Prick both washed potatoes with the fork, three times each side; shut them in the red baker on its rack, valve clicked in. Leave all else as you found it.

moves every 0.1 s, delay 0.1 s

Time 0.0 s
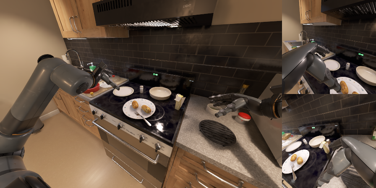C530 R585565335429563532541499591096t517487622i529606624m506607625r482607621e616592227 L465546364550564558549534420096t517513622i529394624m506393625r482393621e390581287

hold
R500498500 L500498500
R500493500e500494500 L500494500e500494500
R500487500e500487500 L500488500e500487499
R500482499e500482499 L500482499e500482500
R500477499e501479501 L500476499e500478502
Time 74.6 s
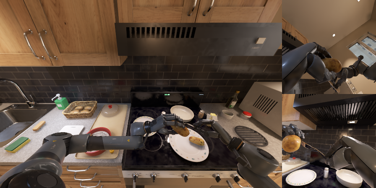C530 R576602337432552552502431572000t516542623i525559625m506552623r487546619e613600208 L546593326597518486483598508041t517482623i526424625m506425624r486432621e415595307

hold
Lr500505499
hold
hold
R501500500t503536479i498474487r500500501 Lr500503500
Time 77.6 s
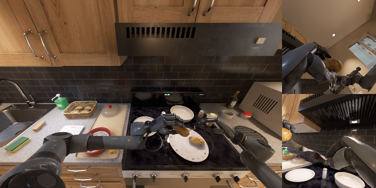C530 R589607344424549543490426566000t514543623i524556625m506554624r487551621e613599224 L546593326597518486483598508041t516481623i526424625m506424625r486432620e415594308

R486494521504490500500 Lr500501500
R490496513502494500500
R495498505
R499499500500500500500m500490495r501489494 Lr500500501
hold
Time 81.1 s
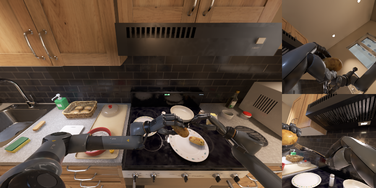C530 R578603346420548537483424562000t513542623i524556625m506554624r487551621e612599229 L545592325597518485484598508041t519480623i526422625m506424625r486433620e414594307

hold
R492497496
hold
hold
R491497496
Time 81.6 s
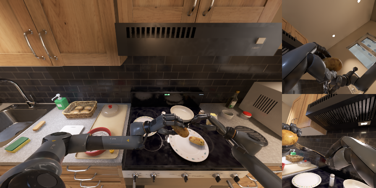C530 R578603345420548537483424563000t513542623i524557625m506554624r487551621e612599228 L545592325597517485484598508041t519480623i526422625m506424625r486433620e414594307

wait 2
R492498496
R492498496
hold
R491497496
hold
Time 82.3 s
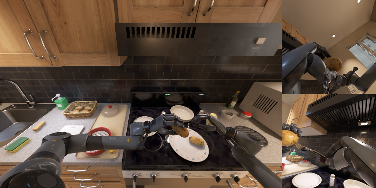C530 R577603345420548537484424563000t513542623i524557625m506554624r487551621e612599227 L545592325597517485484598508041t519480623i526422625m506424625r486433620e414594307

hold
hold
R500500502500499500500
R502502505501498500500
R507504510
R513505513
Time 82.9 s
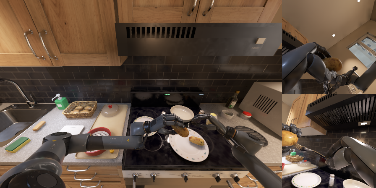C530 R578603346420548537483424563000t514542623i524557625m506554624r487551621e612599229 L545592325597518485483598508041t519480623i526422625m506424625r486433620e415594308

R514505507499501500500 Lt504461486i498525494r500502500
R513505498499504500500
R509502493499504499500
R500499492 L499499498501500500500
R493497492 Lt507460486r500501500
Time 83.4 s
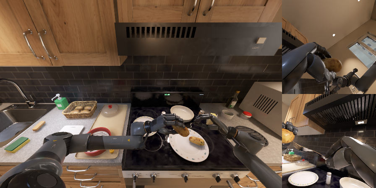C530 R583605348421548538484424563000t515542623i524556625m506554624r487551621e611598230 L546593326597518486483598508041t516481623i526423625m506424625r486433620e415594308

R489497491
R491497493500500501500
R492496494
R493497495 Lt504461486i498526494m500513496r500499500
R494498496
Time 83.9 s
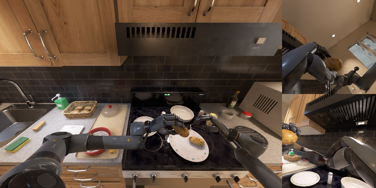C530 R581604344421548539485424564000t514542623i524556625m506554624r487552621e612599226 L546592325597518485483598508041t520480623i526421625m506424625r486433621e415594308

R493498497
Lt501462486i498527493r500502499
R493498497
R492497497 L503502502
R492497496
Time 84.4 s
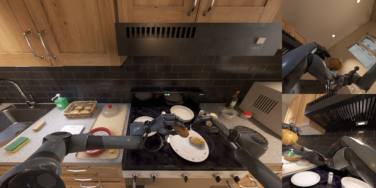C530 R580604344421548539486424564000t514542623i524556625m506554624r487552621e613599225 L545592325597518484483598508041t522480623i526421625m506424625r486432620e414594308

R492497496
R492498496
R491498496
R490497496
R491497496
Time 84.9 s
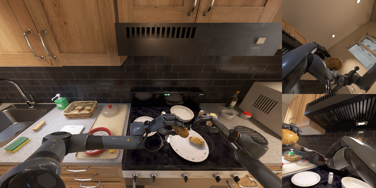C530 R579603343421548539486424564000t513542623i524556625m506554624r487552621e613599224 L545592325597518484483598508041t522479623i527421624m506424625r486432620e414594308

R491497496
R491497496
hold
hold
R493498497
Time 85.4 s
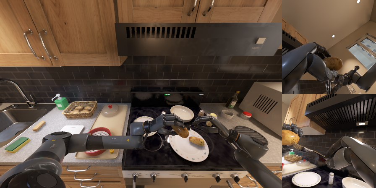C530 R579603343421548539486424564000t513542622i524556625m506554624r487552621e613599224 L545592325597518484484598508041t522479623i527421624m506424625r486432620e414594308

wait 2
R497499501
R502501505
R508504510
R514506514
R510503514500501499500 Li498526494r500503500
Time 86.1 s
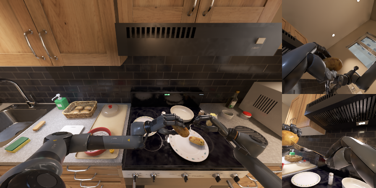C530 R580604345420547538485424563000t514543623i524556625m506554624r487552621e612599227 L546593326597518485483598508041t520480623i526421624m506424625r486432620e415594308

R503499510499503499500
R497497504
R493496499 Lt505461485r500498500
R491496495
R490496491
